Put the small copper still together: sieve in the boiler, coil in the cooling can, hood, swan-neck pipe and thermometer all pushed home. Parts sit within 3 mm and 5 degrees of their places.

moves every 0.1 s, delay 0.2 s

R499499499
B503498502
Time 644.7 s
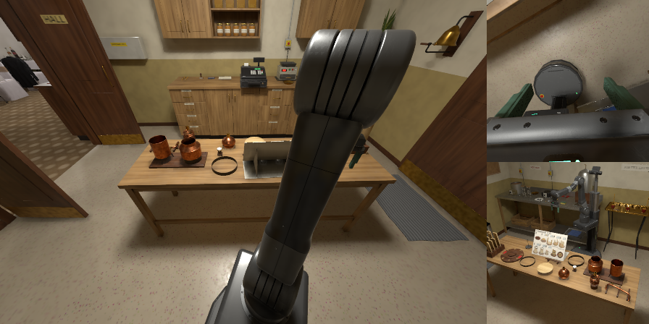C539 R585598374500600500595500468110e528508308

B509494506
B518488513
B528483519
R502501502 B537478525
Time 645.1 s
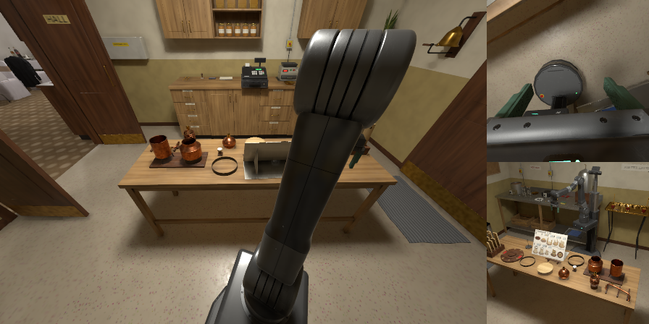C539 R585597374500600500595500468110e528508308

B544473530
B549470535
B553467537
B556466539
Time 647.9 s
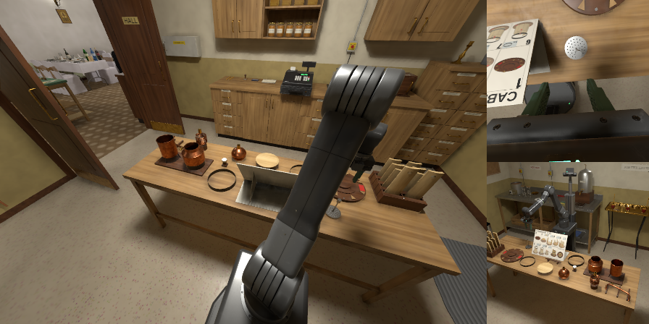C539 R612628380500600499595500468050e549520329

R513543502
R508536501
R504527501
R500514500
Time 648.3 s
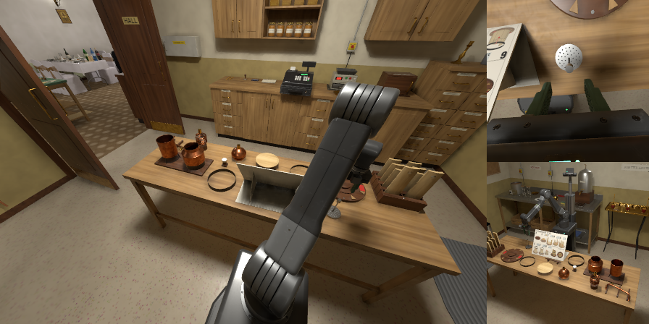C539 R619647381500600499595500468050e560529338

hold
hold
hold
hold
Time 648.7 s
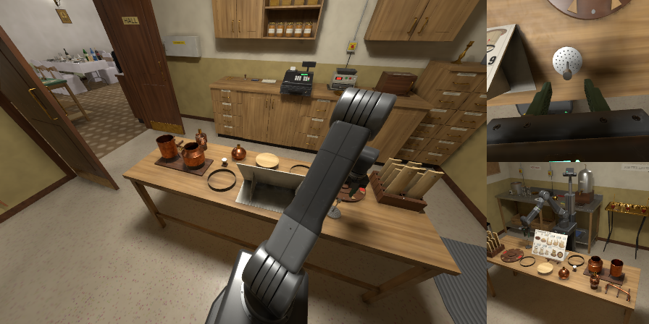C539 R620653381500600500595500468050e563533341

hold
hold
R498498499
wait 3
R499511499
R499522498501500500500
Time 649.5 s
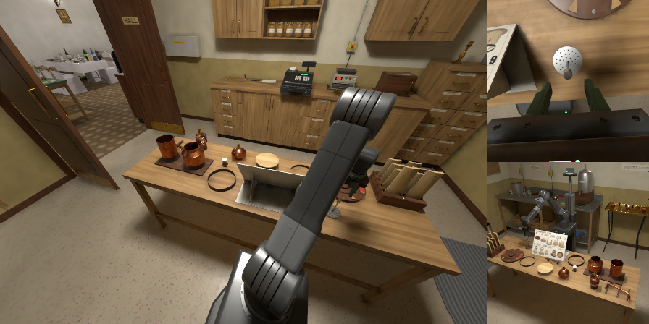C539 R619652381500600500595500468050e563532341

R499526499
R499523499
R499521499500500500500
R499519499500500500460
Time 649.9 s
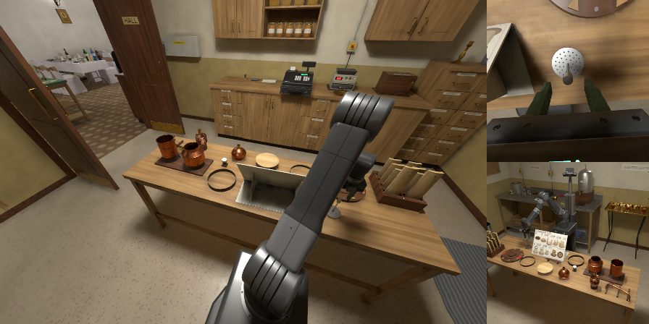C539 R619660381500600500595500468050e565536343

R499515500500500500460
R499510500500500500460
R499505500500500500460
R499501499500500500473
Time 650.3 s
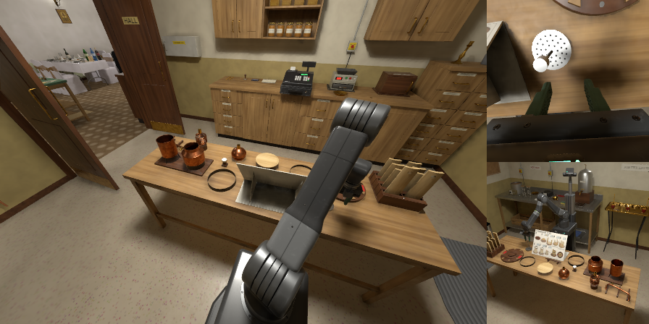C539 R619669381500600500595500468049e568541347

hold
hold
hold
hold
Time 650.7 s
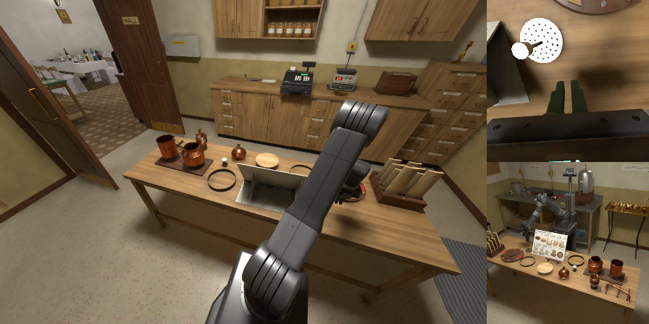C539 R619670381499600500595501468010e569541347

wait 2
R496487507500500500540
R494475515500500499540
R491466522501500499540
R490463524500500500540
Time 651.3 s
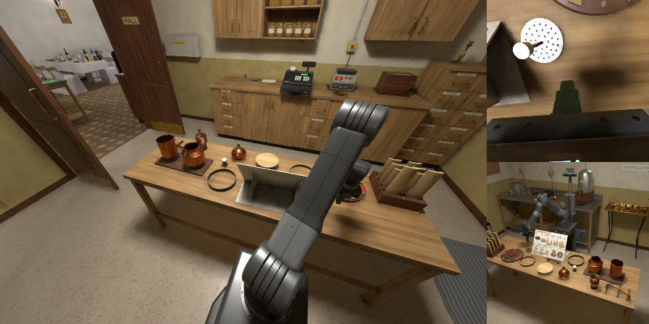C539 R619668382499600500595501468000e568541347

R489463527500500500527
R489470528
R491490522
R495508513
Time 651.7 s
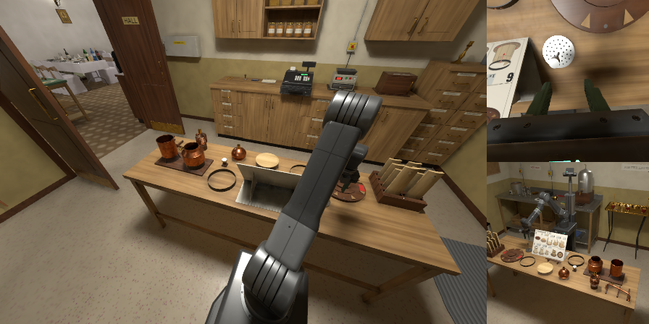C539 R615653393500600500595500468050e560535346

R498510505
hold
R499499499
hold
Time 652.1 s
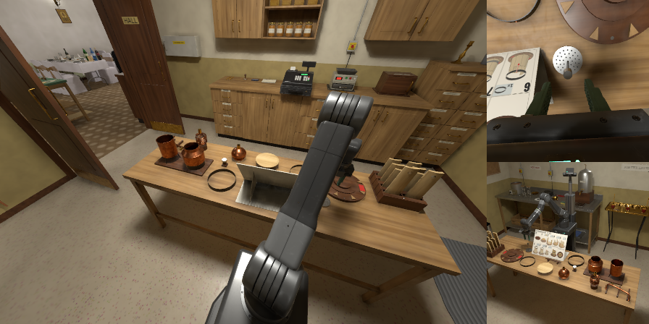C539 R613653399500600500595500468050e559537349

R499501500
R499510499
R499520499
R499525500
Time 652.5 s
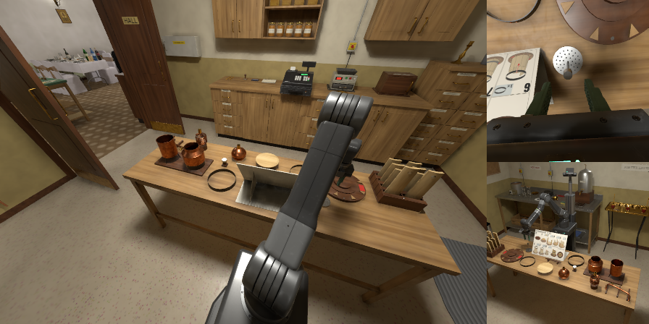C539 R613653399500600500595500468050e559537350

R499523500
R499521499
R499519499500500500460
R499514499500500500460
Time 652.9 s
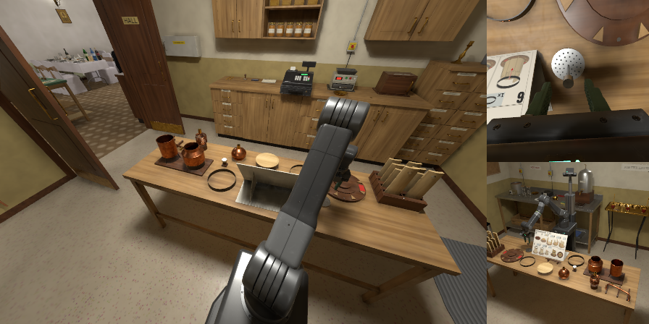C539 R613663399500600500595500468050e561542353

R499510500500500500460
R499505500
R500501499500500500462
R499499499
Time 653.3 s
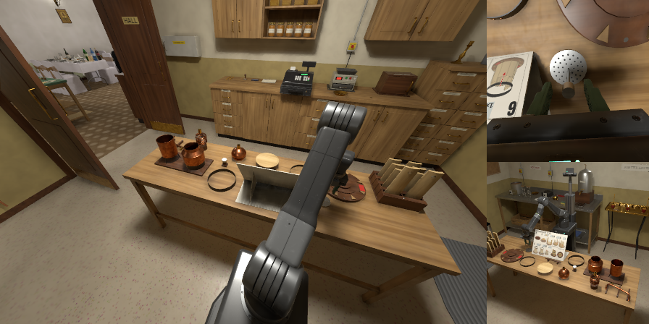C539 R613670399500600500595500468038e563546356

hold
hold
hold
hold
hold
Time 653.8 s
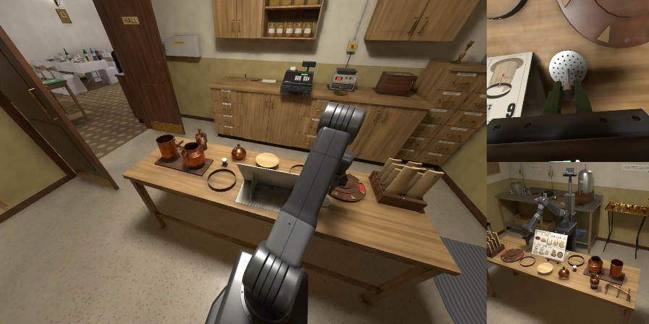C539 R613670399500600500595500468017e563546356

R500497499
R500490499e500491500
R499481500e500482501
R499475500e500477501
R499475499e499477500
R499477499e500478500
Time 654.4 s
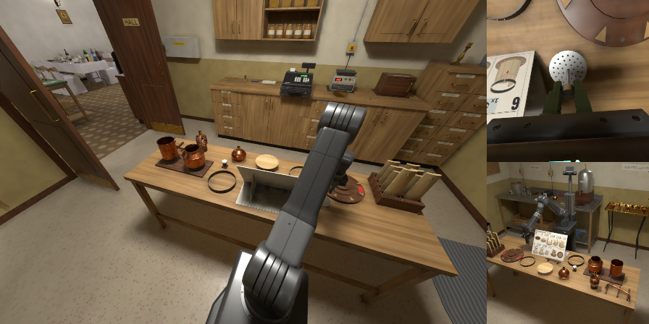C539 R613670399500600500595500468017e563547356

R499482499e500483501
R499491500e500491501
hold
hold
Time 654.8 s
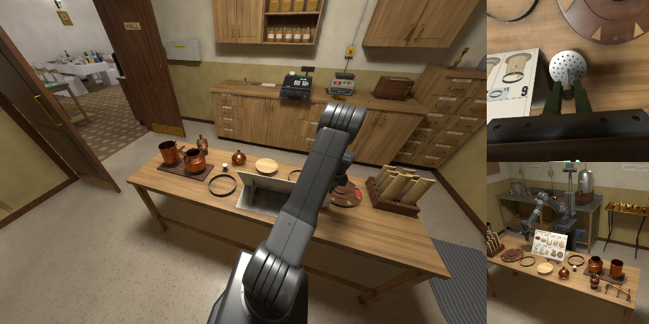C539 R613670399500600500595500468017e563546356

hold
hold
R499482499
R499465499
R499454499
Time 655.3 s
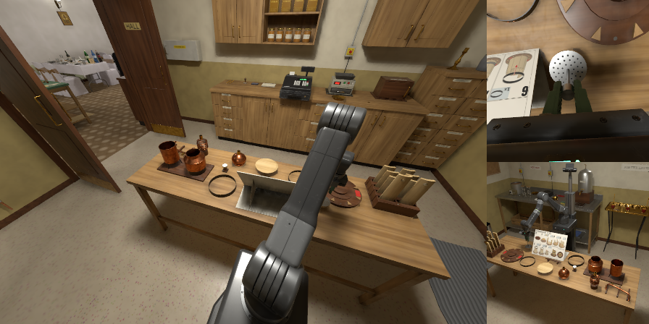C539 R613670399500600500595500468017e563546356

R499452499
R500451500
R500451500
R499454499
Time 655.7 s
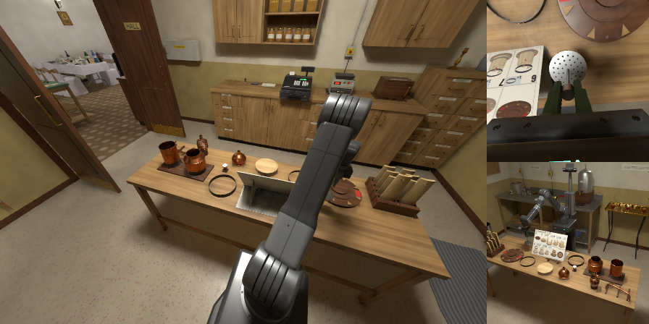C539 R613653399500600500595500468017e559537350

R499458499
R499462500
R499467500
R499480499
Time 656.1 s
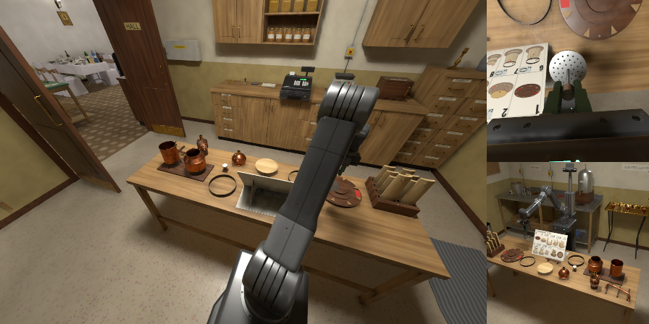C539 R613634399500600500595500468017e555530343

hold
hold
hold
hold
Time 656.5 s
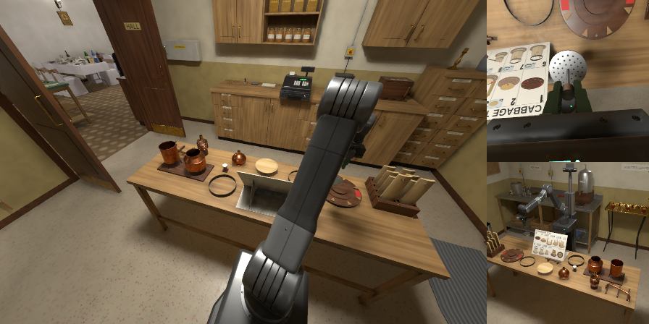C539 R613625399500600500595500468017e553527340

B500503500
B501509500
B503517500
B504524500
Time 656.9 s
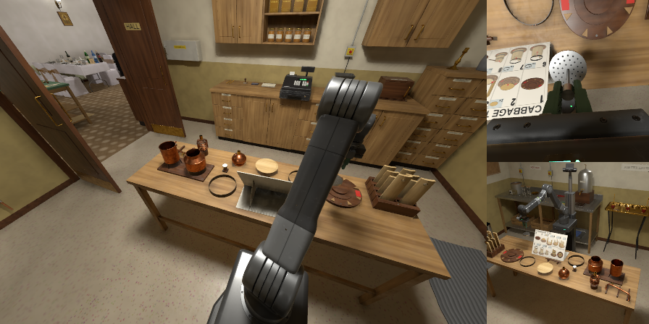C539 R613625399500600500595500468017e553527340

B504530500
B505536500
B506542500
B507547500
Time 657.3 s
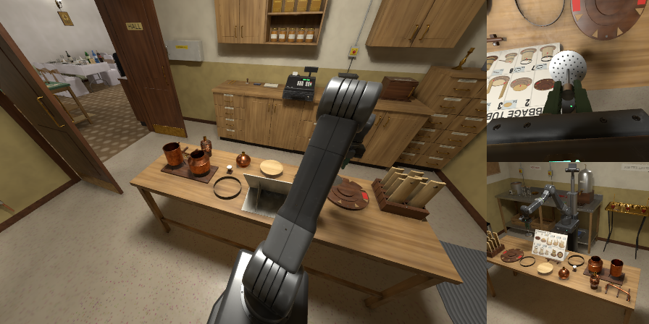C539 R613625400500600500595500468017e554527340

B507552500
B508557500
B508561500
B509565500
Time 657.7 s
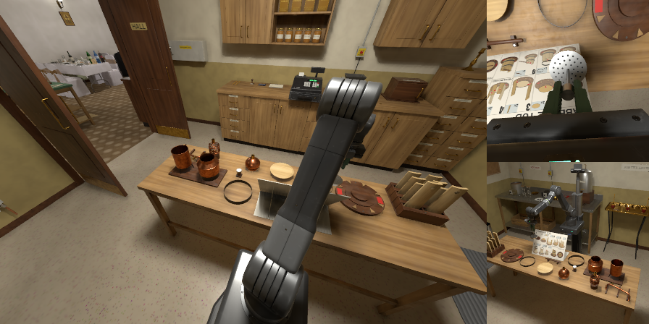C539 R613625399500600500595500468017e555527339

B510568500
B510570500
B510571500
B510572499
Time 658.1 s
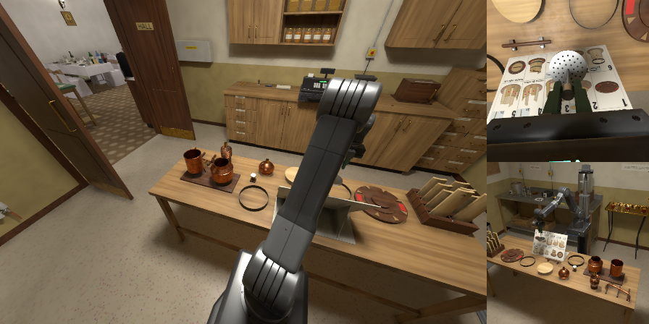C539 R613625399500600500595500468017e556527339

B510573499
B510573500
B510572500
B510570500
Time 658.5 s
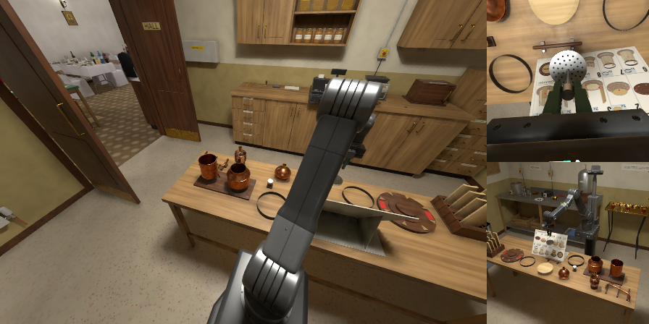C539 R613625399500600500595500468017e556527339

B510568500
B509565500
B509561500
B508557500
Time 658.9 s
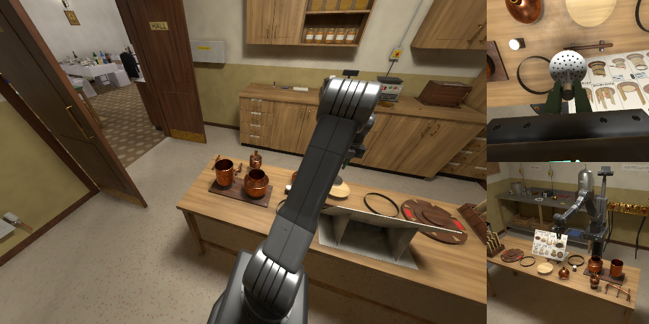C539 R613625399500600500595500468017e556527339

B507553500
B507548500
B506543500
B505537500
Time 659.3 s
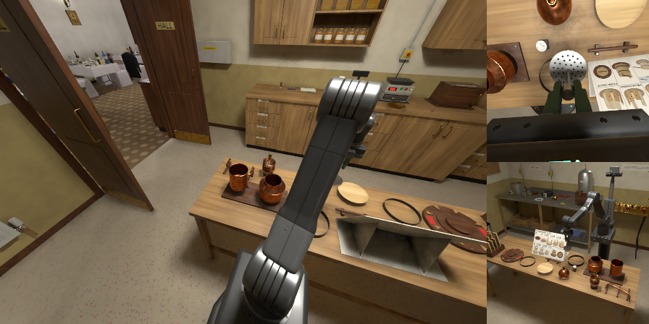C539 R613625399500600500595500468017e556527339

B504530500
B504524500
B503517500
B501510500
